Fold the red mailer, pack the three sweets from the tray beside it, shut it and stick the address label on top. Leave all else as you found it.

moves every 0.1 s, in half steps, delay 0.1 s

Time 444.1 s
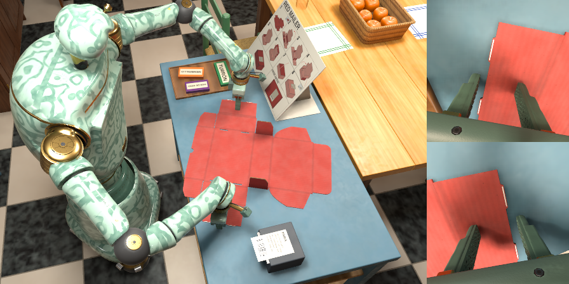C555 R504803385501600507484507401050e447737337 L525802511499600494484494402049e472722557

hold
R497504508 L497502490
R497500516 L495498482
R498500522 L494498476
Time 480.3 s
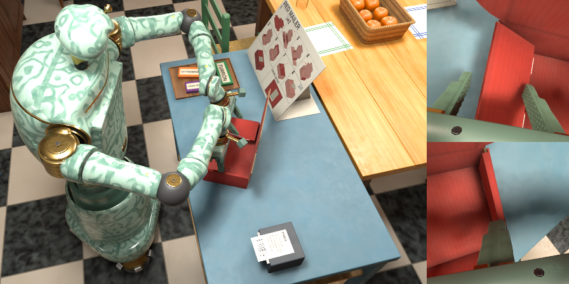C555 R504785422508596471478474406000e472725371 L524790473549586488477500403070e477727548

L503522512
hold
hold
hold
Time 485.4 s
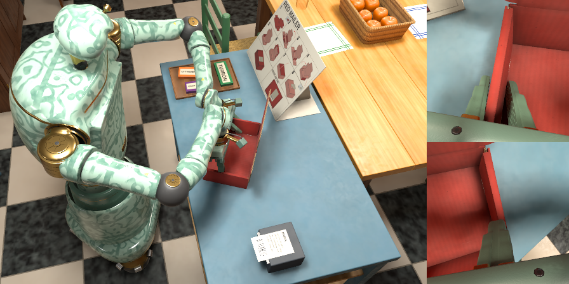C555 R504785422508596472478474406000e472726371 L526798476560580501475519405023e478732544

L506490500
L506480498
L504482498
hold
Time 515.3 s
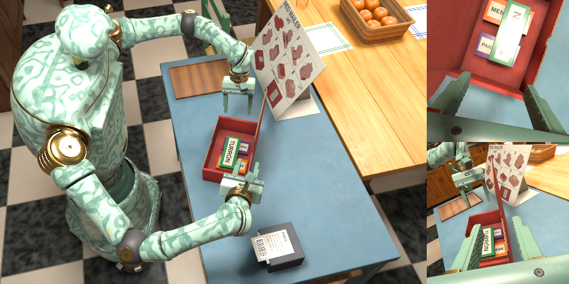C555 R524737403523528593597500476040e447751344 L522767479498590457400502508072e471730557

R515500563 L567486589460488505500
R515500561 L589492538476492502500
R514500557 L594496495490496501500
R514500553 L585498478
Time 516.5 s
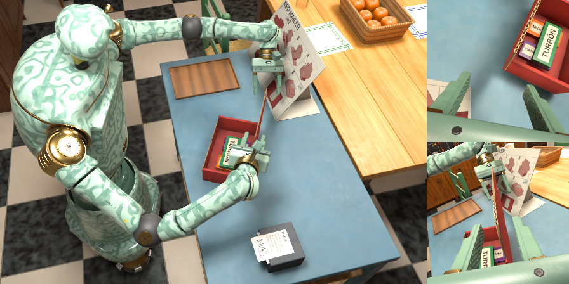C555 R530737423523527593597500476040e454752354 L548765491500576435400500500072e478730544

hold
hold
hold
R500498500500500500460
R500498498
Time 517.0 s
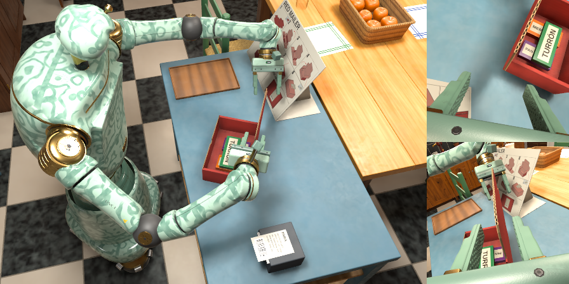C555 R530736423523527593597500476040e454752353 L548765491500576436400500500072e478730544

hold
R496498500500500498500
R482500503497500484500
R464502507492500467500
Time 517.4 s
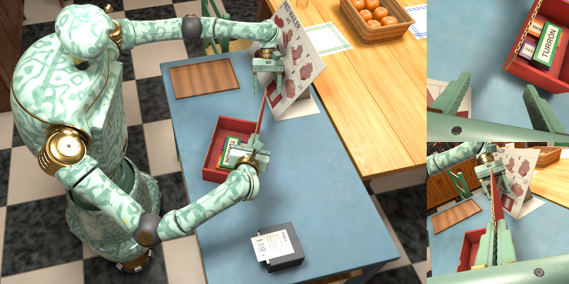C555 R529736423524527593597498476002e453753353 L548765491500576436400500500072e478730544

R441510512486500443500
R425518518480500421500
R437524515477498407500
R461528511477498399500
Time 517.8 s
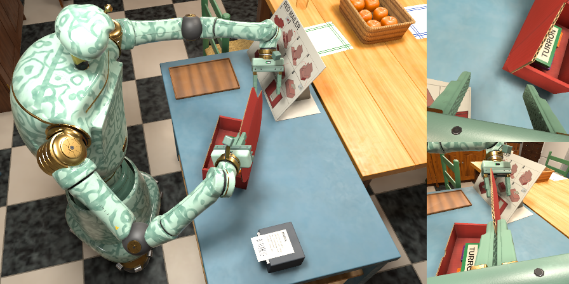C555 R516738426537524590584451478002e440766351 L548765491500576435400500500072e478730544

R477532508476498395500e432582555
R482536507474498396500e431578567
R488538507474500398500e437566573
R496538504477500403500e449552572
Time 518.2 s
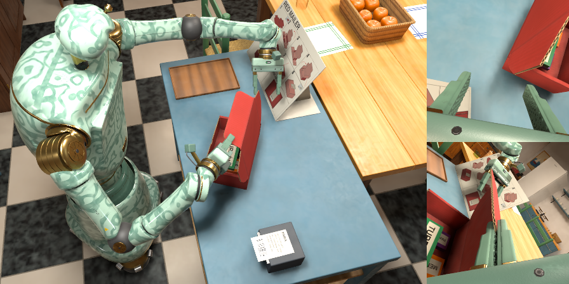C555 R511744427549507587524403494002e425782364 L548765491500576435400500500072e478730544

R502534504480500413500e465536567
R504530502482500425500
R504522502488502447500
R504514502492502467500
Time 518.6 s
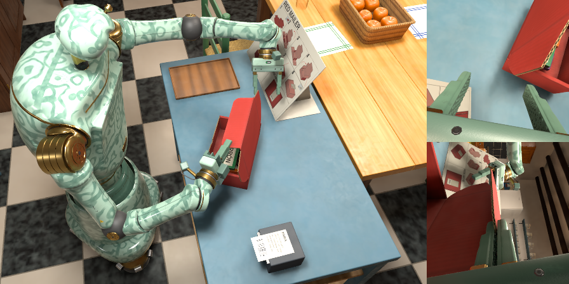C555 R511751427547490587464407509002e420788375 L548765491500576436400500500072e478730544

R504508502497502484500
hold
hold
R502498502503500510540 L500500500500500500478
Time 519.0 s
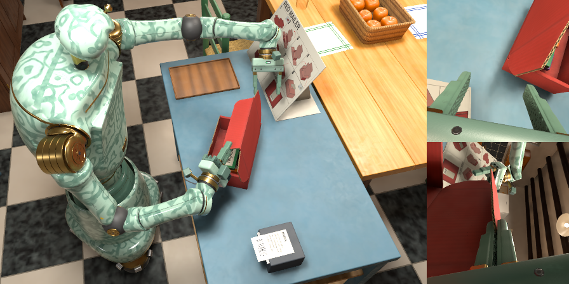C555 R512752427547487588455412511002e421788377 L548765491500576436400500500072e478730544

R502494500506500526540
R500486500512500549540
R494476498517500567513e512482451
R491476485515500565500e512478447
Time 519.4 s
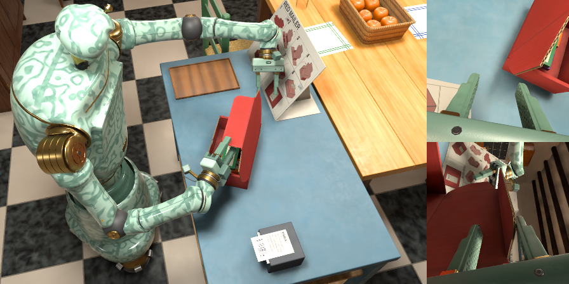C555 R512749427549494587480402505050e422785369 L548765491500576435400500500050e478730544

R489482465512500549500e506476441
R485490431506500528500e485478437
R479496401503502512500
R484504391502510522500
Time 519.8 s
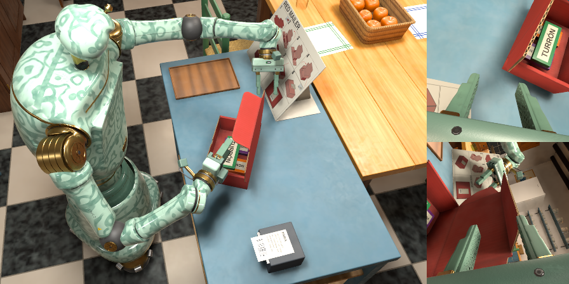C555 R509746416550503587511401498050e419781356 L548765491500576435400500500050e478730544

R498512398501518544500
R514520423503526566500
R526526446502534582500
R529526462502536588500e535416431
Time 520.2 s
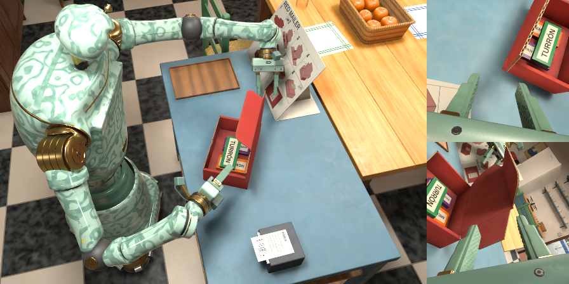C555 R510750397558523578547412491050e416768338 L548765490500576436400500500050e478730544

R528526466503538590500e553416452
R528528470503538590500e564418469
R526530474503538590500e575426488
R529536488502536586500
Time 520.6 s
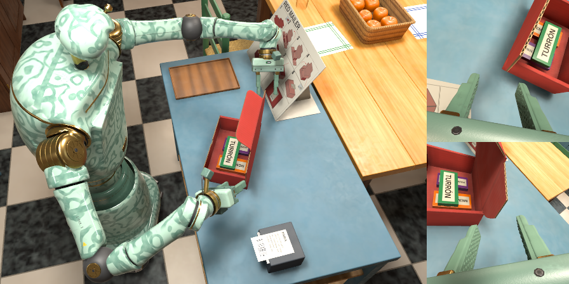C555 R516757390550559564586459470050e429751331 L548765491500576436400500500050e478730544

R533542510500530576500 L498498496
R532536548499512544500 L492498473500506500500
R528526576499494514500 L486500447500514498500
R520514581498486500500 L483500437500516498500
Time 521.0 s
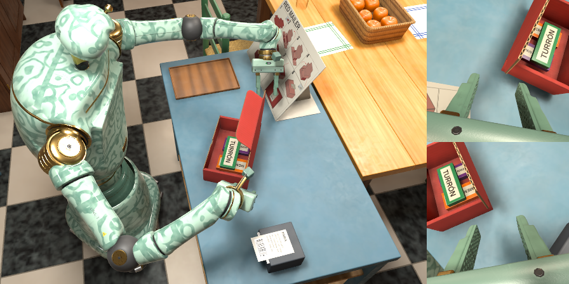C555 R523765396528576558590500456050e446746340 L547765487498576436400500503050e479731542

R515502567498486496500 L484498445500514498500
R507498540500490496500 L488498467500510498500
R499498514
hold
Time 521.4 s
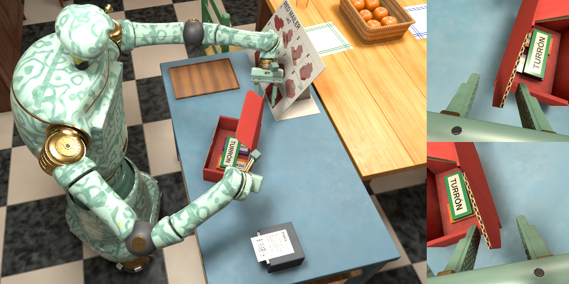C555 R526766407524577560593498464050e451747346 L544765477493577436401502512050e480731538

hold
R498498502500500500460 L500498502500500500460
R496498502500502500460 L500498502500500500460
R494498502500504500467 L498498500500496500460
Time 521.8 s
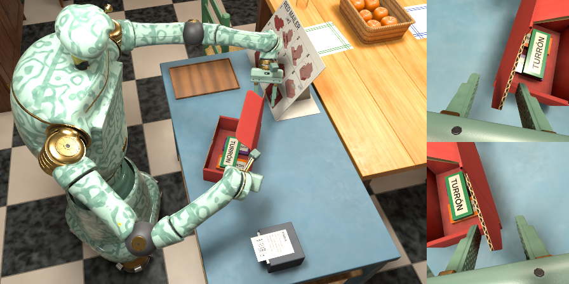C555 R526766407524577560593498464018e451747345 L545765477493577436401502512024e480731538

R494498502500512500500 L496498500500488500500
R490500503500532500500 L490500503500468500500
R484500505500556500500 L482500501500444500500
R479500512500574500500e473516484 L474500500500426500500
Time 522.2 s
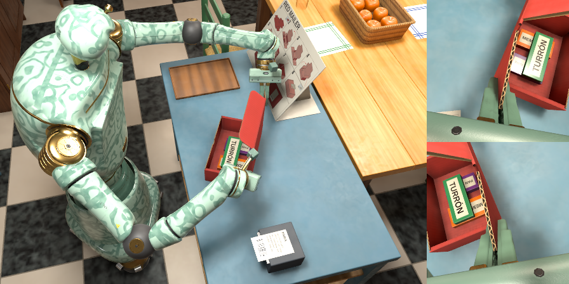C555 R524766408535576555586498448002e447749342 L544765477504576436400501495002e475734548

R477502516500586500500e490518503 L470502498498414500500
R479502520500588502500e514512525 L469502492498412502500
R484504521500586504500e538510547 L471502488500416502500
R490504523500582504500 L477502484500422502500
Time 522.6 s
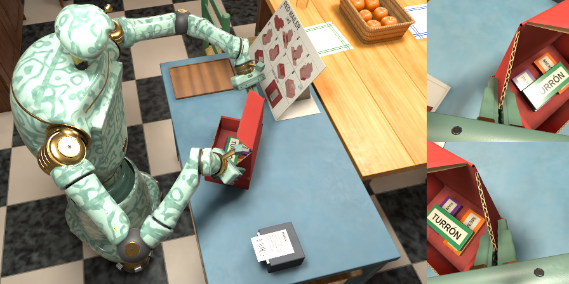C555 R520766412561575524538499408002e448752347 L538765476543576450423501436003e468733559

R494504523500576502500 L483502481500426504500
R497502520502560502500 L489500483500442504500
R501502514500536500500 L493500488500464502500
R501502508500516500500 L495500492500482500500
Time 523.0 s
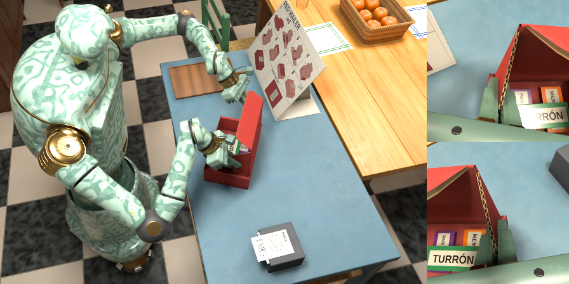C555 R519766416565575492488500401002e458753361 L535765472561575476463500407003e473733552

hold
hold
R500500502500496502540 L500500498500504502540
R506500496500482506540 L504498502500518504540
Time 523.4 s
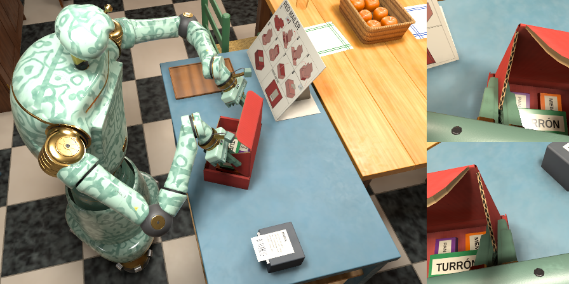C555 R519766417565575490484500401002e458753361 L534765472562575479468500405003e473734551

R509498489501464508540 L509498507502532506540
R507498485502454504536 L509498511502542506525
R497494480502454502500 L503494520500546502500
R460474453502470500500 L484474557498530500500
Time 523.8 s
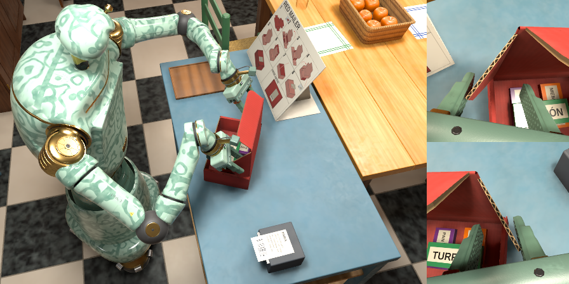C555 R520766415563578507511501401065e453752351 L536765473552578465445500417068e470732557

R430458427 L471458596
R443468410 L488468603
R481490407 L521488591
R525502426 L554502554
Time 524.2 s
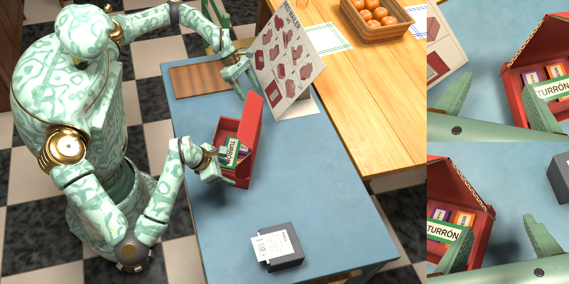C555 R510760399563577513520501402068e439746334 L534759492549577460437499422068e460728570

R551502458 L563504515
R547500509 L538500473
R528498550 L504498444502500498500e530496470
R508496558498490498500 L484496443502510496500
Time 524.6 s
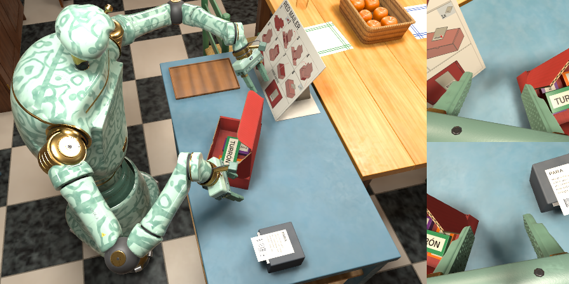C555 R518760394562578514520501402068e443747338 L544759493548578460437499422068e465729564

R500498548498476494500 L479494455500524496500
R509496541497446490500 L491496459497554492500
R521492539497416488500e494514504 L505492456497582486500
R529490536497404486500e507510514 L511490455499594484500
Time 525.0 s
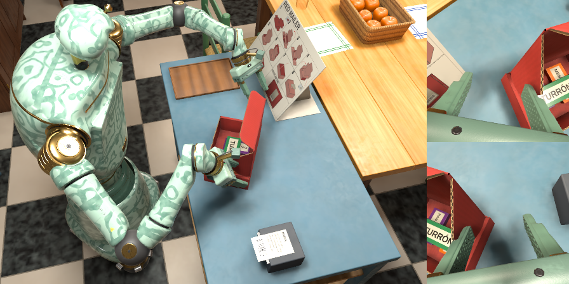C555 R521760405559576529548497412067e444749340 L541759483538575446417502444068e468731560

R529488538497402484500e526502528 L511488453499596484500
R525486540497402482500e543492543 L506488451497598484500
R517486541497406482500e554484554 L503488456497594484500
R510490533499424486500 L497490464497576486500
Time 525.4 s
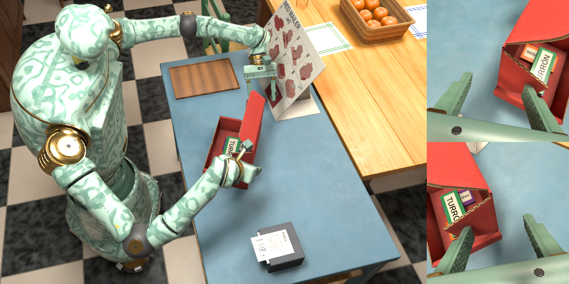C555 R527758413531572562594487467067e453747349 L543757473500572430402513513068e480729540

R504492526499442490500 L496492474499558490500
R502494522497450490500 L497494480501550492500
R501498516497460492500 L497496484501540492500
R501500508498480496500 L497498490502520496500
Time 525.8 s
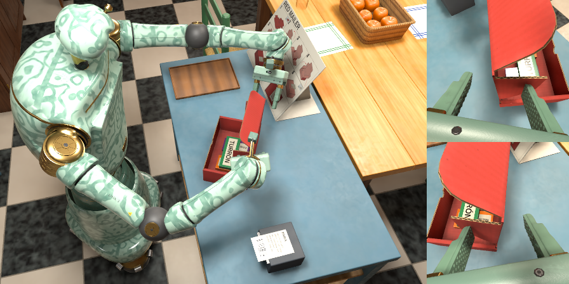C555 R528756418507571570597480511068e462742358 L542755467474571435419520554068e486721518

hold
hold
L498500500
hold
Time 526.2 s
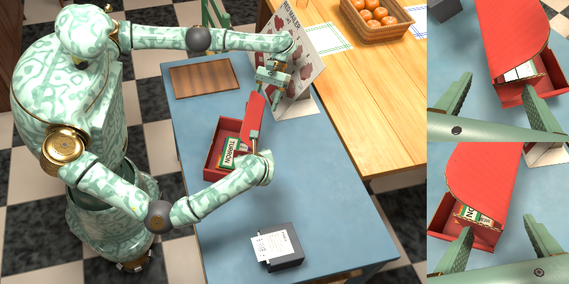C555 R528756419504572570596479517068e462742359 L541755466472572436422521559068e486720516

L500500500
hold
hold
R482504499500500498477 L484504503498500498477
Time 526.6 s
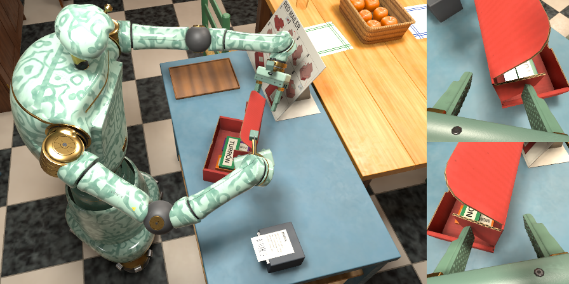C555 R528756418504572570596479516068e462742359 L541755466472572437422521559068e486720516

R466506499500500496500 L469508508498500496500
R462506503497502492500 L463508511497500492500
R466508506497500486500 L465508509497500488500
R465518509497500482500 L460516507495502484500e471552566
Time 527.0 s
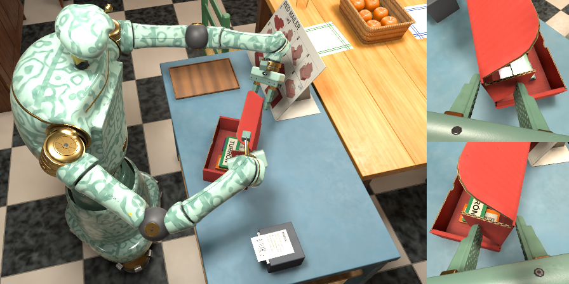C555 R522758419508572568595475516045e457747353 L536757468475573436423525558045e482730533

R459524511495500480500 L456522507495502480500
R457530511494500478500 L455530509494500476500
R457534511494498474500 L452534508494502474500
R459542511494498474500 L456542507494502474500
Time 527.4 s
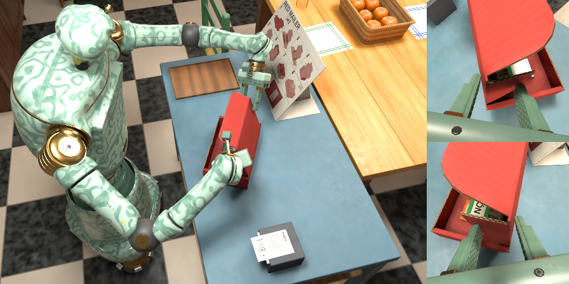C555 R514763421520573566590460517045e448756349 L527762471487573433428540557046e473742547

R465546509494500474500 L462546505492502475500
R473546508494500476500 L470546504494502478500
R480542505495500480500e456542505 L478540502495500480500
R488532503497500486500 L486530501497500484500
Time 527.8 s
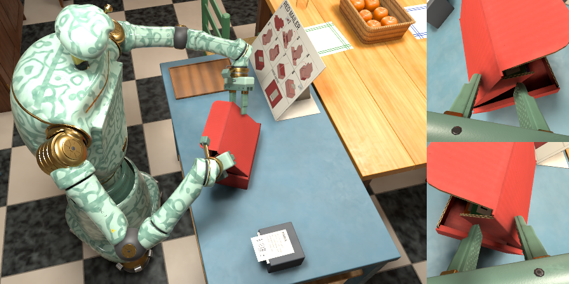C555 R507772422533571562581445520045e437765348 L520771472500571430437555555046e463751555

R492522503497500492500 L492520501497500490500
R498512502498500496500 L496510500
hold
L500500498
